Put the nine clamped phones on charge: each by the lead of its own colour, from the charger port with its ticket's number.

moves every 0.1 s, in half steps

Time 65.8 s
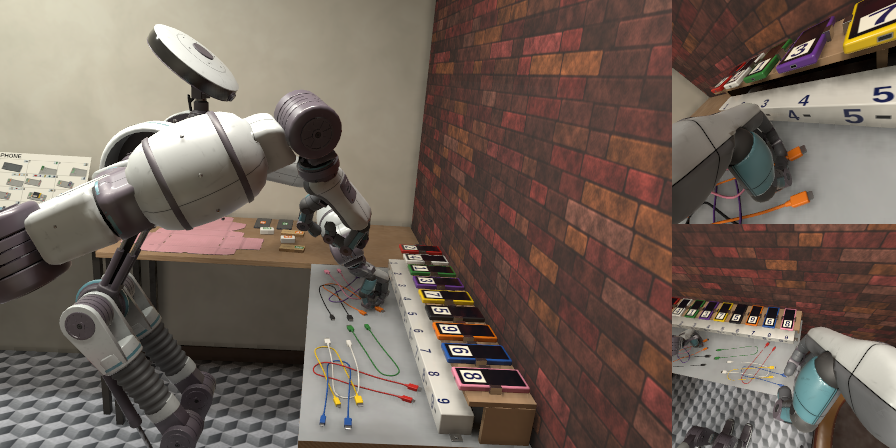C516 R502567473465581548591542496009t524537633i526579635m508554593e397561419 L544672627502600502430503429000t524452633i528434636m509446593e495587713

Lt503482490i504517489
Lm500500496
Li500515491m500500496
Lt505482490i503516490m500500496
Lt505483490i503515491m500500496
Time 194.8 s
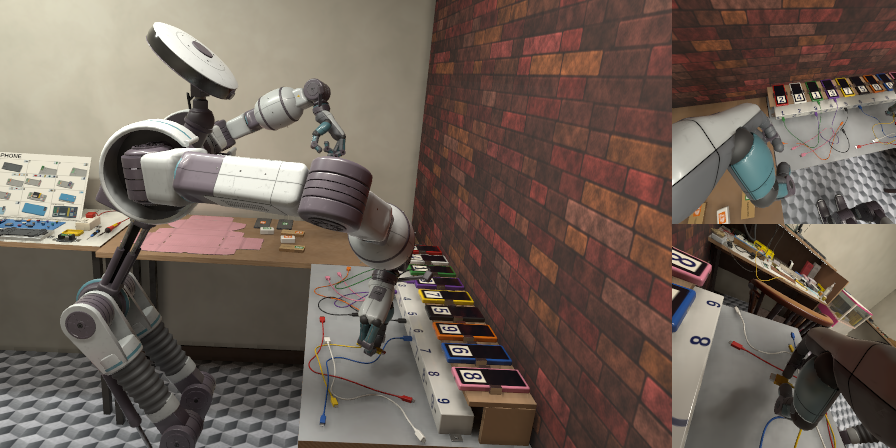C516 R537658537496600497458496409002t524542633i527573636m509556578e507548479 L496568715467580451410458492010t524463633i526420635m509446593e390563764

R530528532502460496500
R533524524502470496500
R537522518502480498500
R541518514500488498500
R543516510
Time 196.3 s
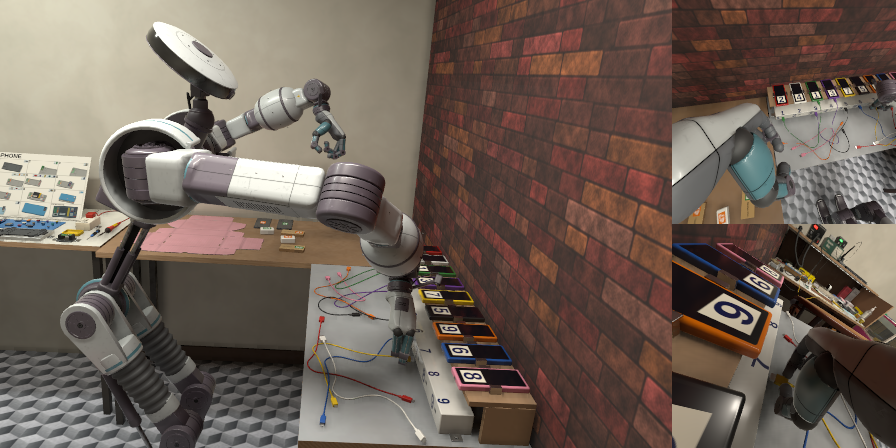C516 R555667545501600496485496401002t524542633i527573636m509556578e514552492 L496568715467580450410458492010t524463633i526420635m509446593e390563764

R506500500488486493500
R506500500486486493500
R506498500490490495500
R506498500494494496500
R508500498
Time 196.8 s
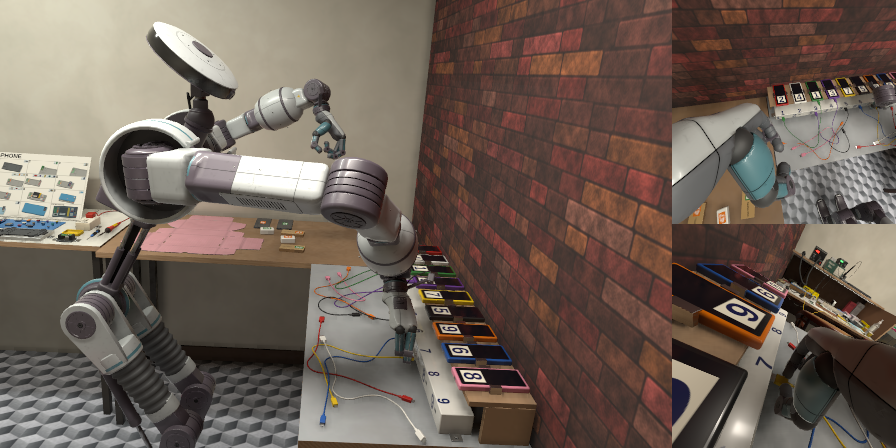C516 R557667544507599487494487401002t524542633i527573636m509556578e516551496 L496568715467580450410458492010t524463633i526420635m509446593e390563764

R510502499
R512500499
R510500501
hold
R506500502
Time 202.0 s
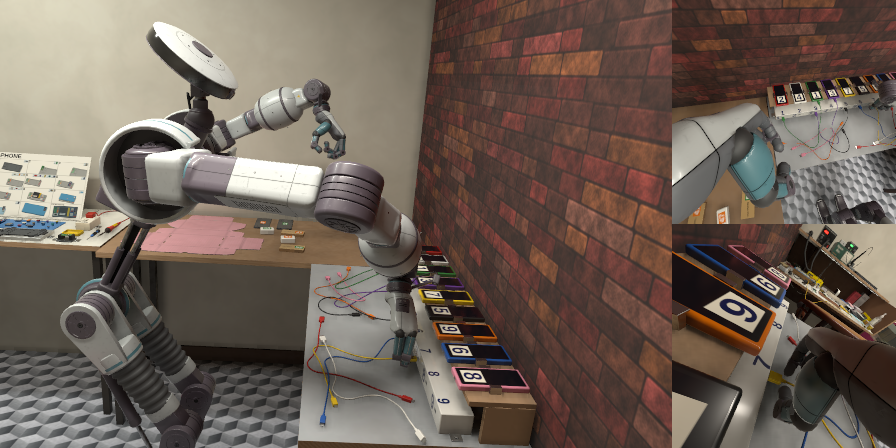C516 R556667544499600498492498400009t524538633i526579636m509554593e513552490 L496568715467580450410458492010t524463633i526420635m509446593e390563764

R498500498t500502500i500496500
Rt500504500i501495500
R498498498500500498500i501495500
Rt500503500i501494500
R500500500t500503500i500495500
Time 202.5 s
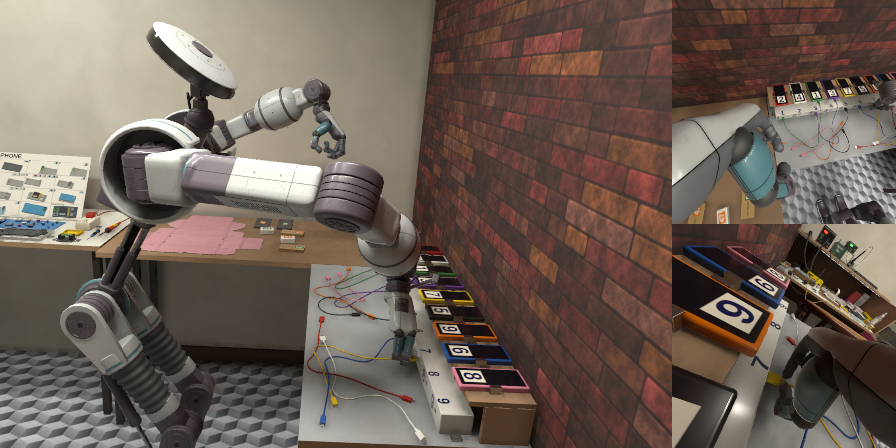C516 R555667544500600498492498400002t524541633i527574636m509554593e513551489 L496568715467580450410458492010t524463633i526420635m509446593e390563764

Ri500495500
Rt500503500i500494500
Rt500504500i501495500
Rt500504500
Rt500505500
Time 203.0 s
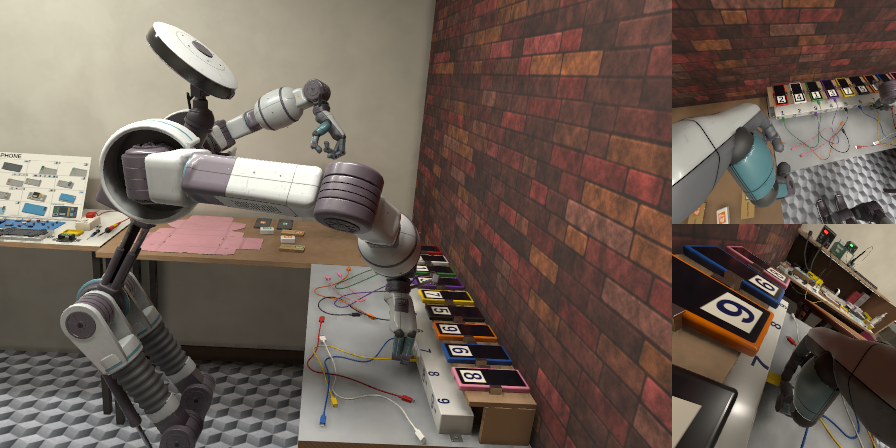C516 R555667544500600498491498400000t524545634i528567636m509554593e513552489 L496568715467580450410458492010t524463633i526420635m509446593e390563764

Rt501503498i501495497
Rt501503498m500500498
Rt501503498i501494497m500500497
hold
Rm500500498
hold
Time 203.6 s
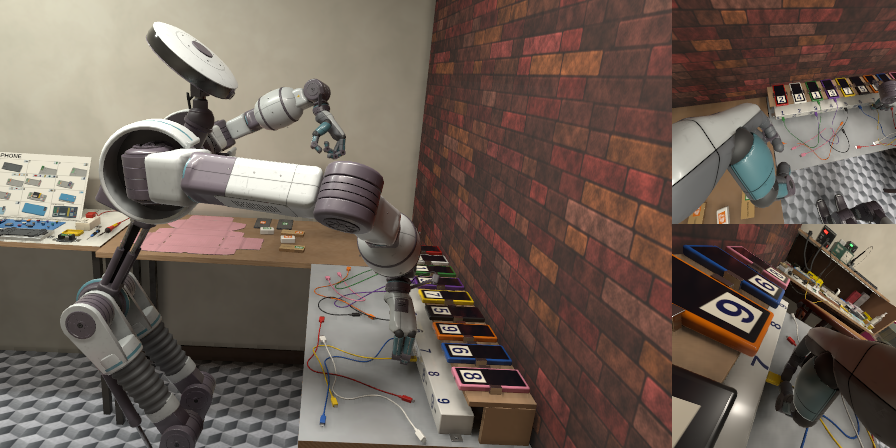C516 R555667544500600498491498400000t524546634i528565636m509554589e513552489 L496568715467580450410458492010t524463633i526420635m509446593e390563764

R502500500
R506500500
R512500501
R516500503
R520500503
R524502503
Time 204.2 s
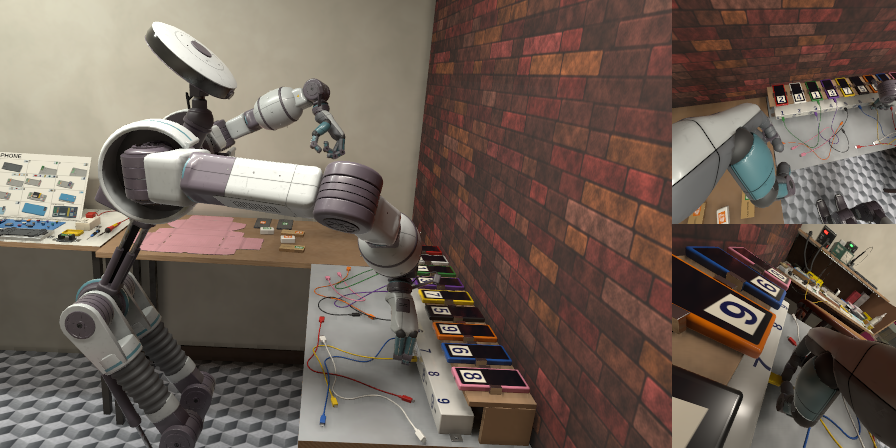C516 R556667544500600498491498400000t523547633i528566636m509554589e513552490 L496568715467580451410458492010t524463633i526420635m509446593e390563764

R524502503500500502500
R520502503
hold
hold
hold
R516502501t502502499i501496497
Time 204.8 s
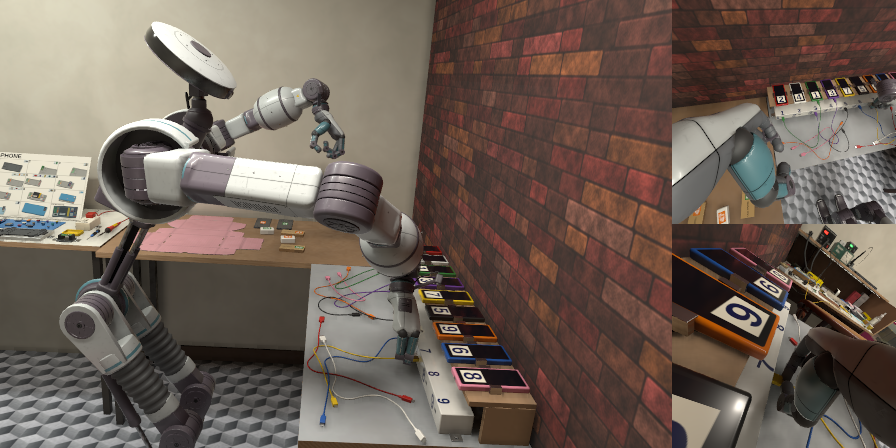C516 R557667544500600498491498400000t522547633i528566636m509554589e514552491 L496568715467580450410458492010t524463633i526420635m509446593e390563764

R512502501t502499499i500501498m500500502
R508502502t502495500i499507499m500500503
R504502500t502494501i499508500
R500500500t501494501i499507500m500500502
R496498500t502496501i500504500
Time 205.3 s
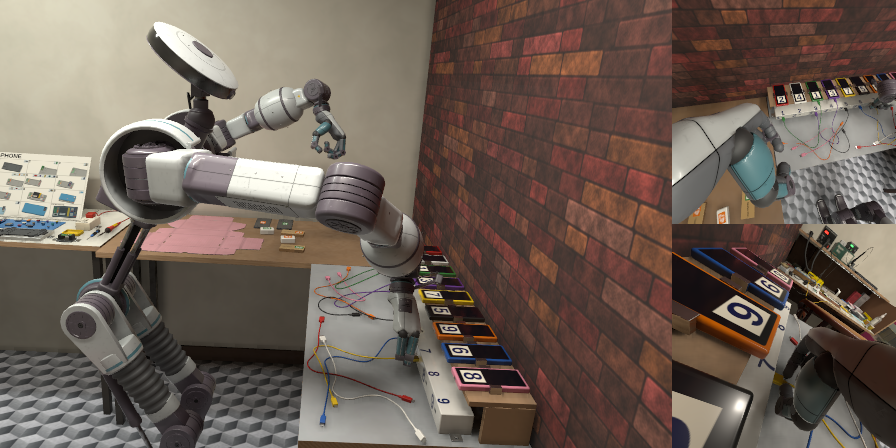C516 R557667544500600498491498400003t524541633i527575635m509554592e514552491 L497568715467580450410458491010t524463633i526420635m509446593e390563764

R492496500i500501500
R488490499t501500500
R478478497t500501500
R470464496
R462452494
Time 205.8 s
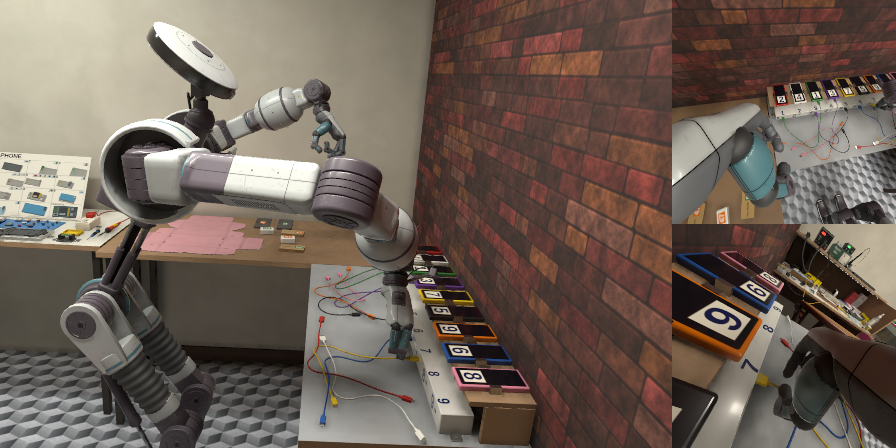C516 R552661544500600498491498400004t525541633i527576636m509554593e512549487 L497568715467580450410458492010t524463633i526420635m509446593e390563764

R458442498e485458477
R449430511500498502500
R442428529500494502500
R450454567500484502500
R461488598498474502500
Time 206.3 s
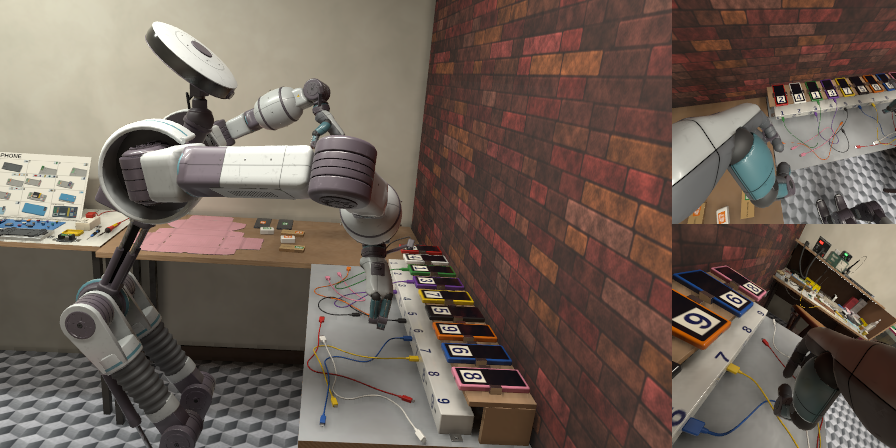C516 R538646553500600498500498400003t525541633i527576636m509554593e510539485 L496568715467580451410458492010t524463633i526420635m509446593e390563764

R470508616498464502500e541500592
R472514618500460500500e537498594
R470512616500458500500
R468512614500454500500
R470510614502450500500
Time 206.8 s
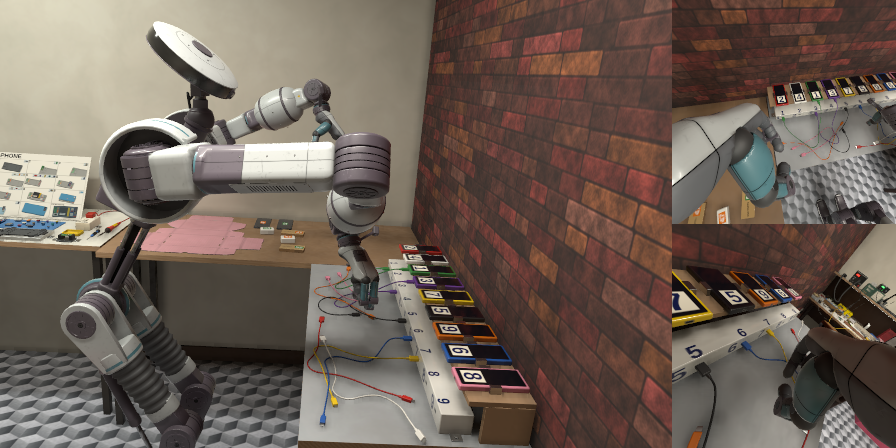C516 R530649584501600497539497408003t525541633i527576636m509554593e519540511 L496568715467580451410458492010t524463633i526420635m509446593e390563764

R472510614502448500500e517498593
R474512614502446500500e513496591
R472512616502446500500e509498592
R472510616502446500500
R472508616502446500500
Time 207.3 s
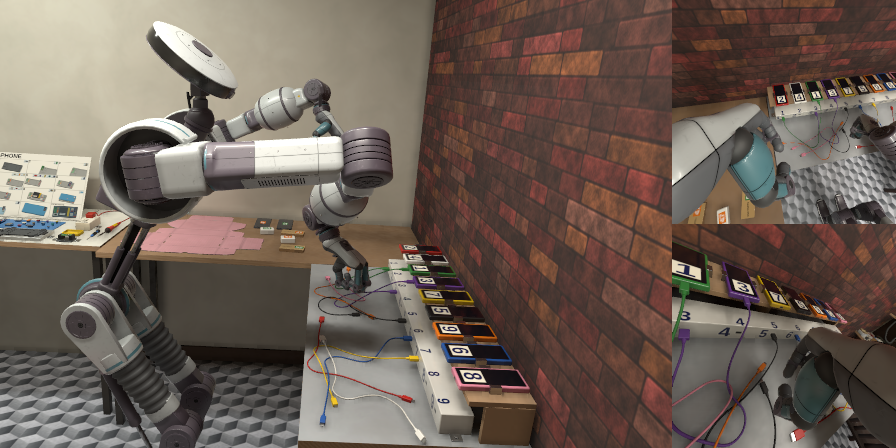C516 R522652615502600499579497438003t525541633i527576636m509554593e523540536 L496568715467580451410458492010t524463633i526420635m509446593e390563764

R472512614502446500500e502516570
R472512614502448500500e503540554
R474514616502450500500e503552548
R474512616502452500500e502580536
R470514614502456500500e499616524
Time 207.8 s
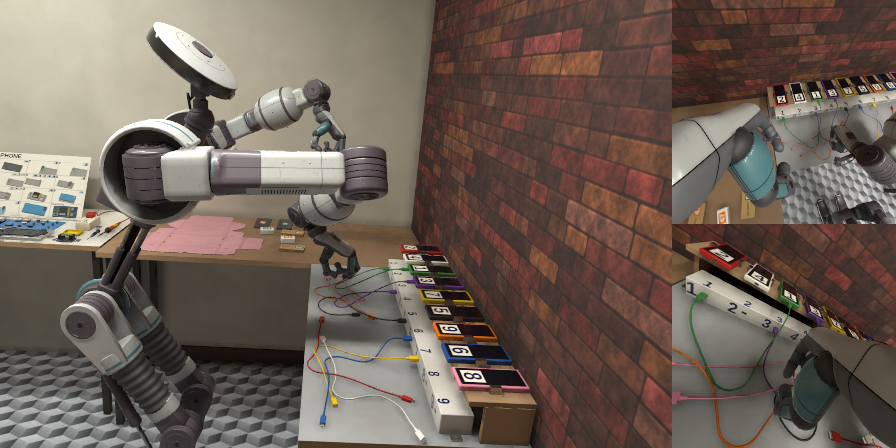C516 R513655647502600499598498481003t525541633i527576636m509554593e523551553 L496568715467580451410458492010t524463633i526420635m509446593e390563764

R472514610504460500500e493632516
R477514595504468500500e487620519
R482514577504478500500e483604521
R486520565502484500500e481594519
R487528553502486498500e477592515
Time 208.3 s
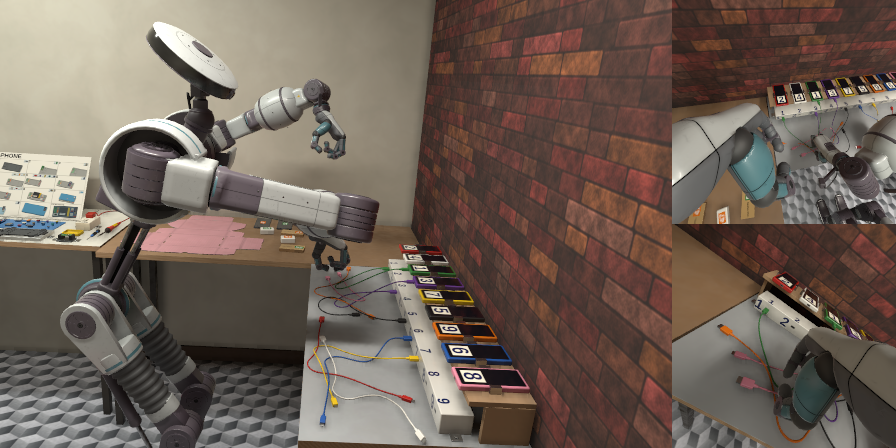C516 R508658668502600501600498504003t525541633i527576636m509554593e519581560 L496568715467580451410458492010t524463633i526420635m509446593e390563764

R492536533e476586505
R497536514502498500500e478574495
R500524502502500500500e488546493
hold
R502502500
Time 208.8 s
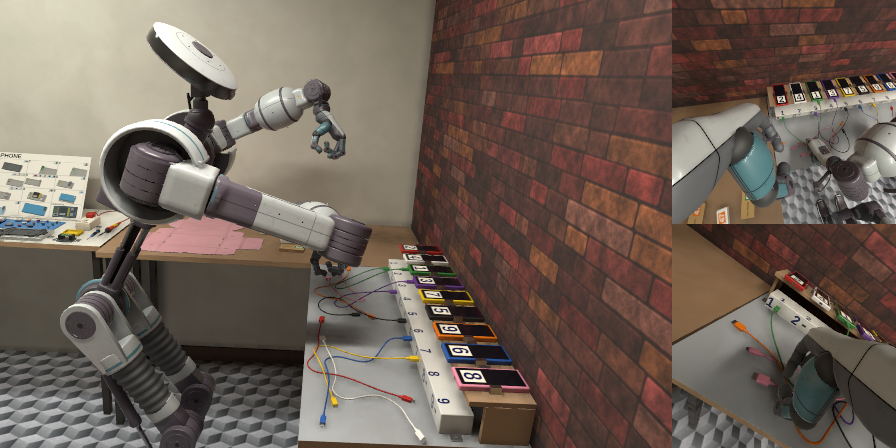C516 R507664673502600502600498507003t525541633i527576636m509554593e515596561 L496568715467580451410458492010t524463633i526420635m509446593e390563764

hold
R500504502
R500512508e488528503
R501520516500502500500e478552505
R501524514e476552503
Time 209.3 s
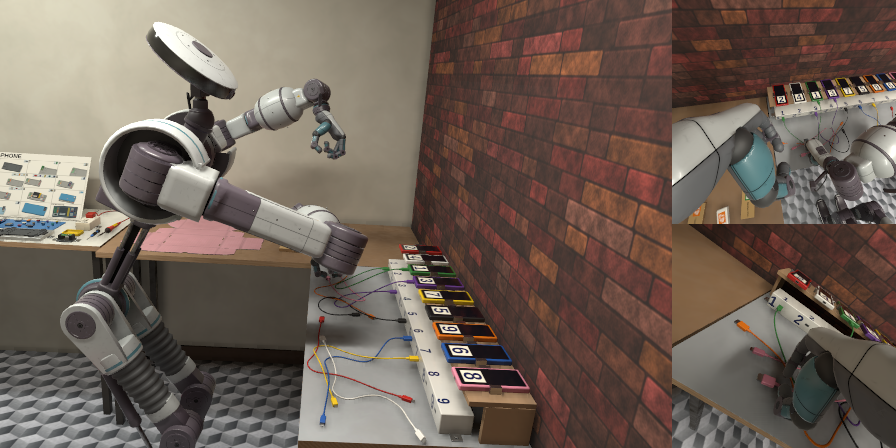C516 R507667675502600502600498506003t525541633i527576636m509554593e513601561 L496568715467580451410458492010t524463633i526420635m509446593e390563764

R498522508e482540501
R500520504502500498500e486534497
R498520502e486532495
Re492518496
R500504500
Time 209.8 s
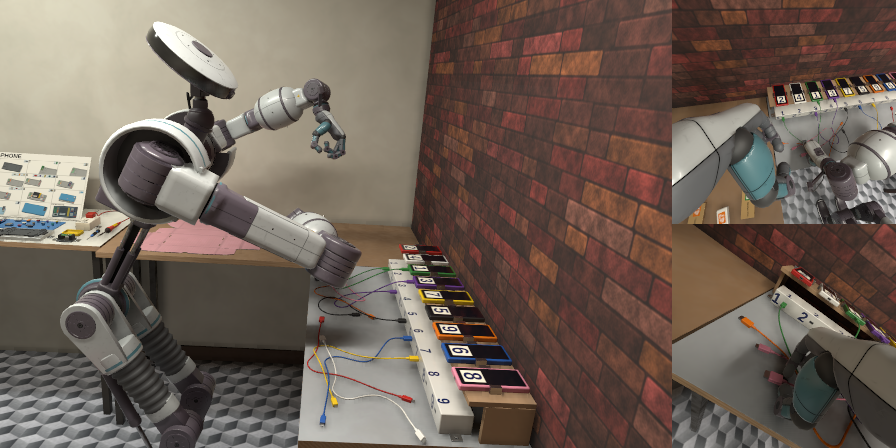C516 R507671676503600503600497506003t524541633i527575635m509554593e509610561 L496568715467580451410458492010t524463633i526420635m509446593e390563764

hold
hold
R500498498t500503500i500497500
R502494496t500504500i501495500
R502494498
Rt500504500i501495500
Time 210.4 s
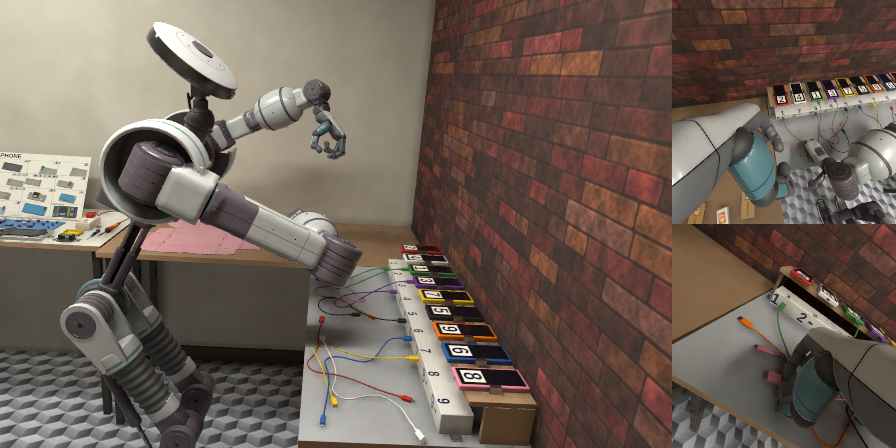C516 R507670676503600503600497506000t524545633i528571635m509554593e509609561 L496568715467580450410458492010t524463633i526420635m509446593e390563764

Ri500495500
Rt500503500i500495500
Rt500504500
Rt500504500
Rt500503498i501496498
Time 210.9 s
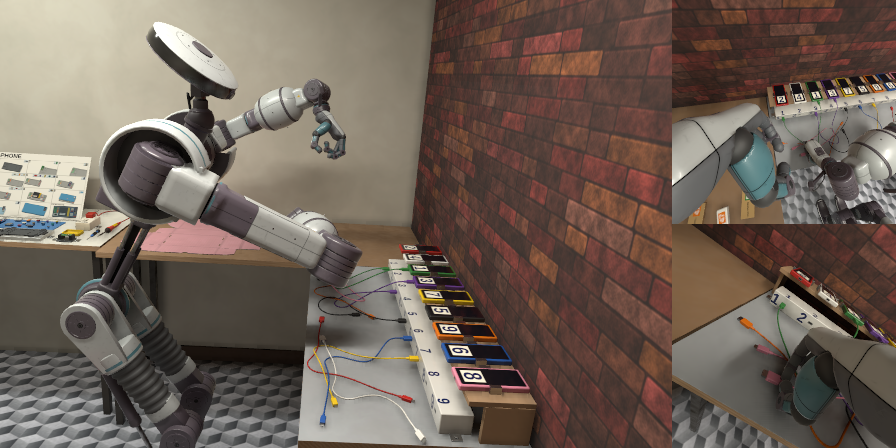C516 R507670676503600503600497506000t524548634i527567636m509554593e509609561 L496568715467580450410458492010t524463633i526420635m509446593e390563764

Rt502512492i503487492m500500497
Rt503520487i504480486m500499496
Rt504524485i505478484
R500498500m500500496
R494488498m500500496
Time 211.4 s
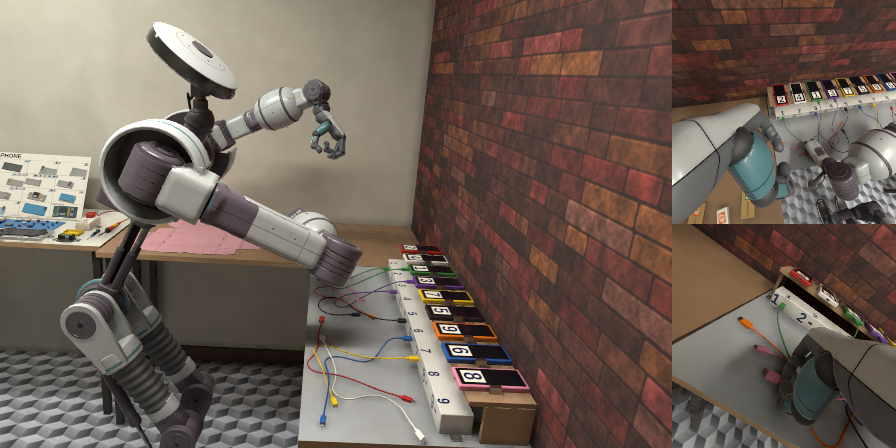C516 R507670675503600503600497506000t524548634i528566635m509554588e509609561 L496568715467580450410458492010t524463633i526420635m509446593e390563764

R490478499i505477484m500500496
R492466500m500500496
R496454500
R498430500t504525484m500500496e510474503
R500414498e512468503
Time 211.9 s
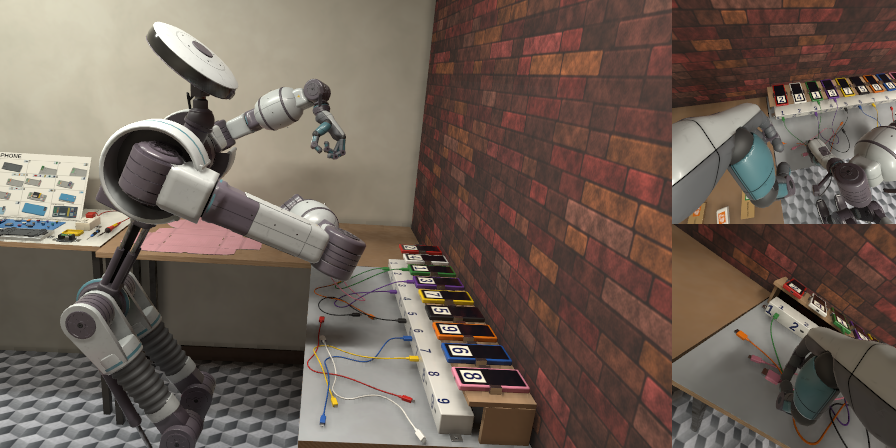C516 R506656675503600503600497506000t524548634i528565636m509554582e511605561 L496568715467580450410458492010t524463633i526420635m509446593e390563764

R503418478500502500500m500501497
R507438452498504502500e526454466
R512466431498508502500e533436450
R514488419500512500500m500501499e533424442
R515498415500514500500e527422440
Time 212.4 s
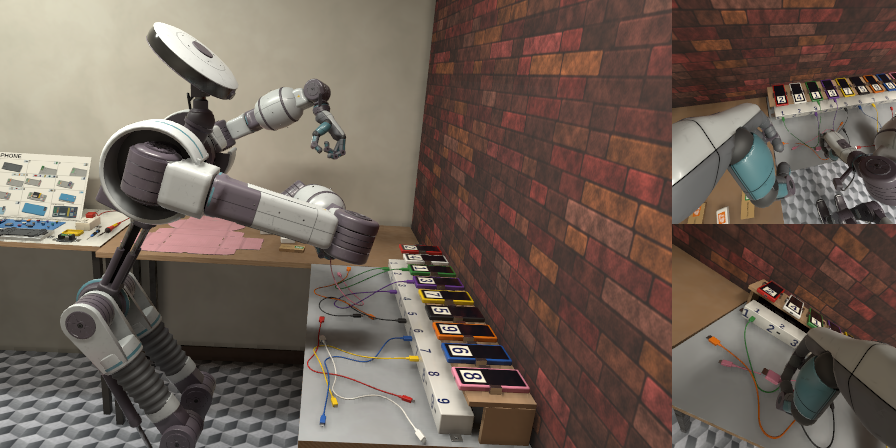C516 R508645659503600503600497499000t524548634i528565636m509555579e518590551 L497568715467580450410458492010t524463633i526420635m509446593e390563764

R513500415498516502500e523422443
R513500415498518502500e519420449
R513502413498520502500e515424449
R513500413498520502500e509438447
R513500415498520500500e505442450
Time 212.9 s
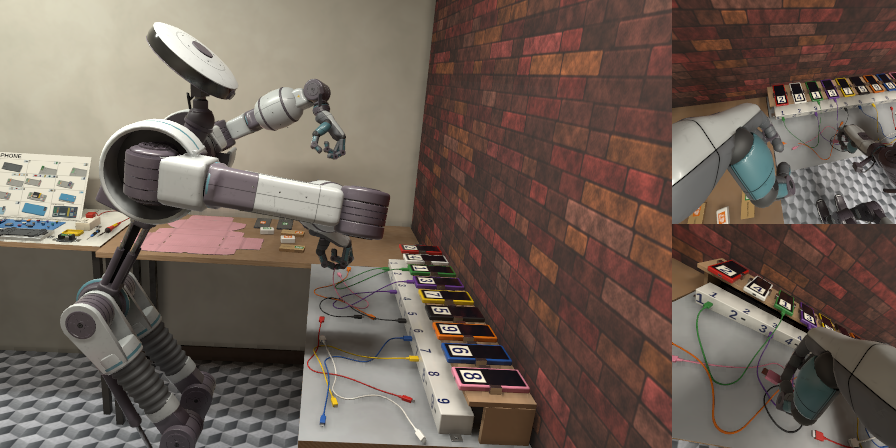C516 R511645637503600502598497483000t524548634i528565636m509556579e523571536 L496568715467580450410458492010t524463633i526420635m509446593e390563764

R513500415498522500500e501460446
R511500415498522502500e497480440
R511498415498522502500e497464444
R513492415498524500500e497430454
R515486417498524500500e494412462
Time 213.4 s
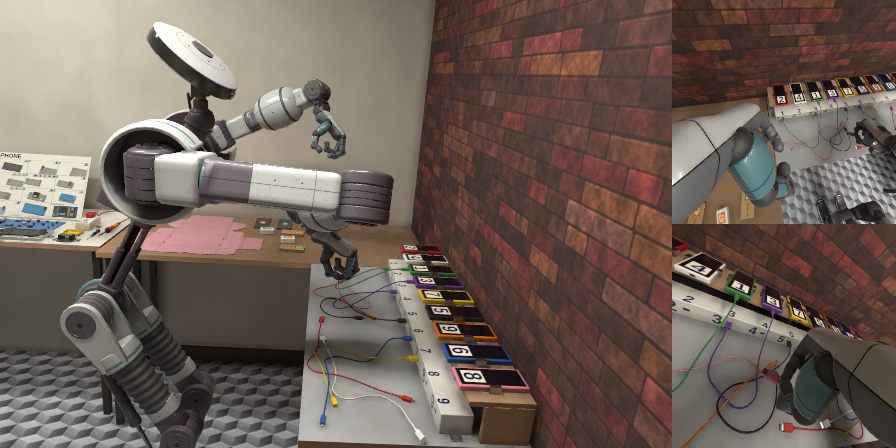C516 R515644614503600502593497463000t524548634i528565636m509556579e523558521 L497568715467580450410458492010t524463633i526420635m509446593e390563764

R514484419498524500500e492414460
R514478421498526502500e487438453
R514474421498526502500e485458441
R516470421498526500500e481446449
R516470421498526500500e477444453
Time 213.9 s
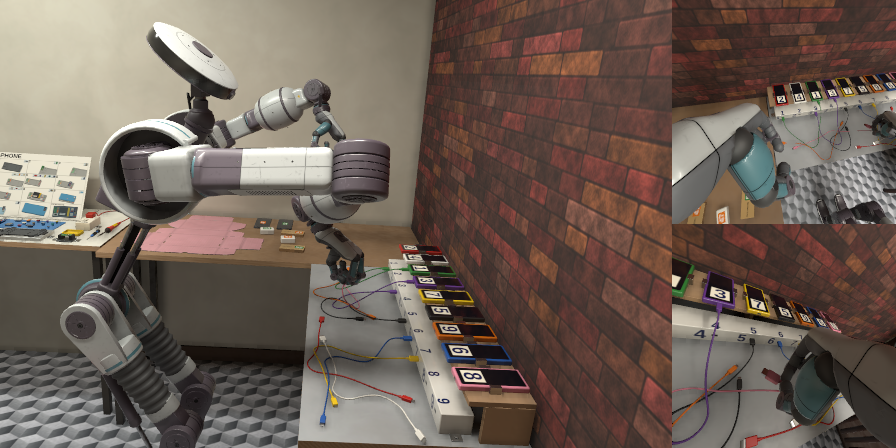C516 R519638592503600500582498442000t524548634i528565636m509556579e519542507 L497568715467580450410458492010t524463633i526420635m509446593e390563764

R516466423498526500500e475456443
R514472423498526502500
R514472423498526502500
R516468423498526500500
R514470425498524500500e467468440
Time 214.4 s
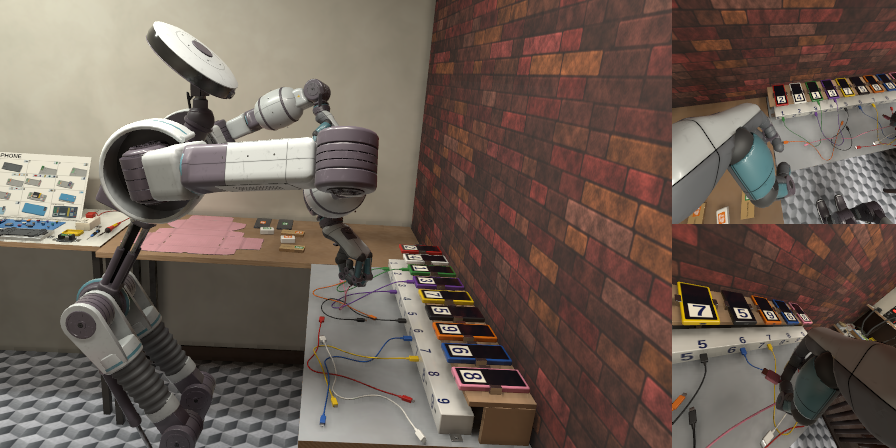C516 R523630571502600499565498424000t524548634i528565636m509556579e511534489 L497568715467580450410458492010t524463633i526420635m509446593e390563764

R514468425498524500500e463444452 Le502498500
R514466425498524500500e459448452 Le500502500
R514466427498524500500e459468442
R514466425498524500500
R516462425500522500500
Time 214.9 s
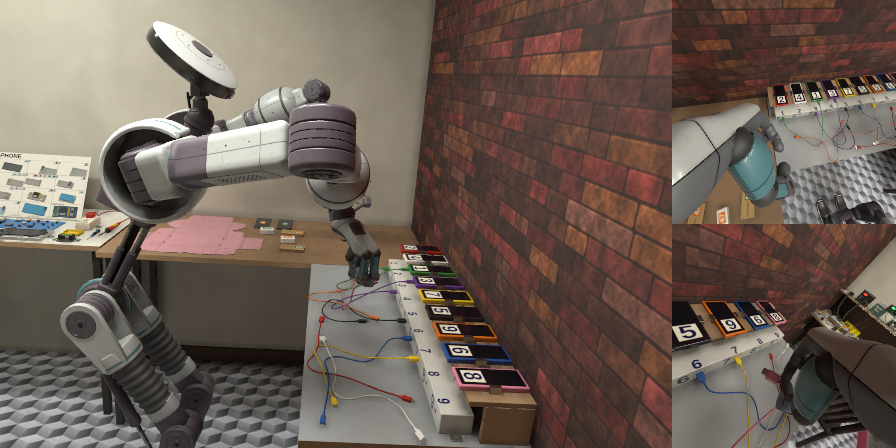C516 R527620551502600498547498412000t524548634i528565636m509556579e500524474 L496568715467580450410458492010t524463633i526420635m509446593e390563764

R512462427500522500500
R512458429498520500500
R512458431498518500500e453486455
R514456431498518500500e451484455
R512456429498518500500e452490457
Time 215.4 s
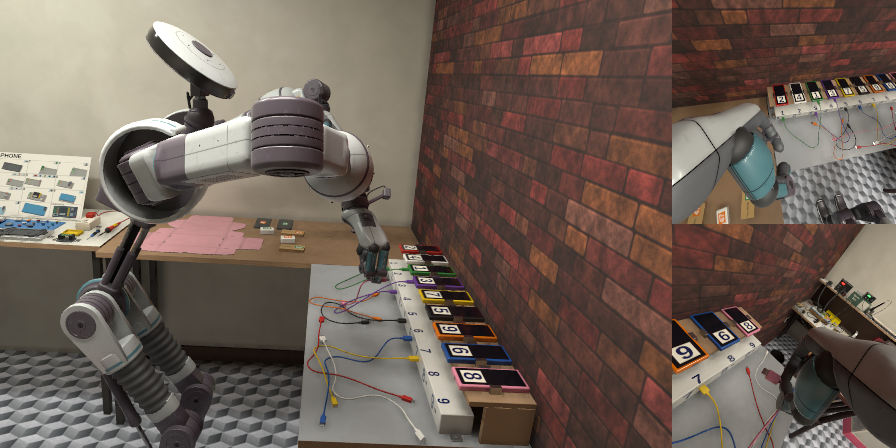C516 R530610533502600498532497405000t524548634i528565636m509556579e486522458 L496568715467580450410458492010t524463633i526420635m509446593e390563764

R512458429498516500500e452494457
R512460429500514500500e450496459
R512460433500514500500
R509468447498510500500
R508476464498506500500
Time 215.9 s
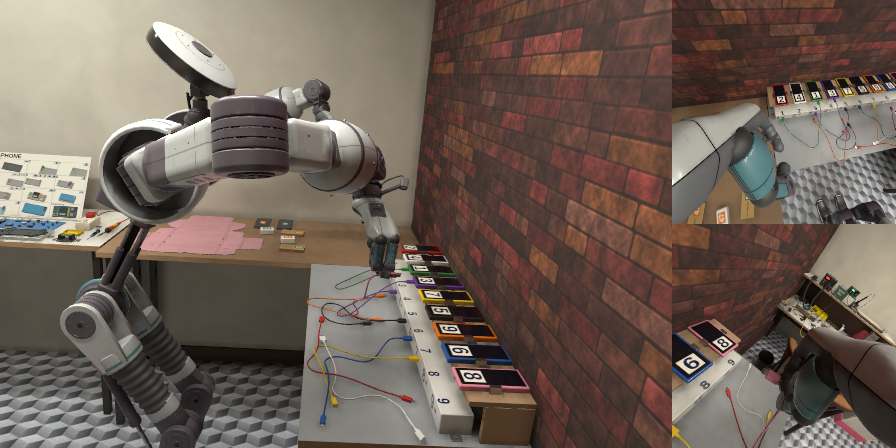C516 R534599515501600498519497402000t524548634i528565636m509556579e473521447 L496568715467580450410458492010t524463633i526420635m509446593e390563764

R505490482
R502496494
hold
R500500500
hold
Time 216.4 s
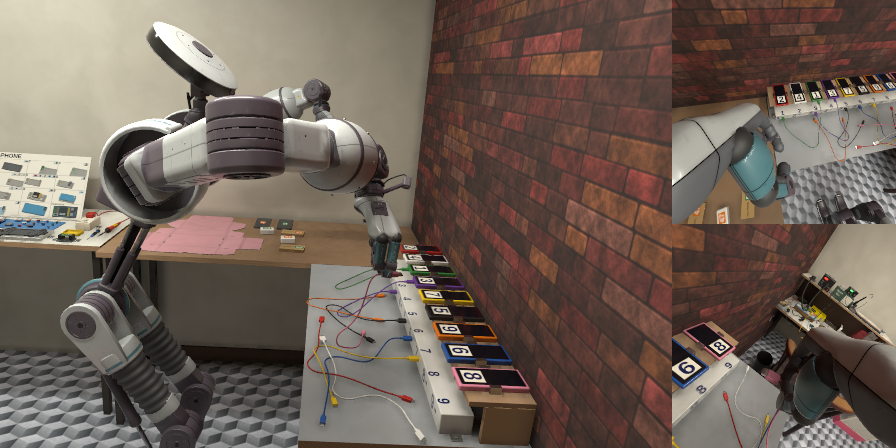C516 R534598513501600497518497402000t524548634i528565636m509556579e471521446 L496568715467580450410458492010t524463633i526420635m509446593e390563764

hold
hold
hold
hold
hold
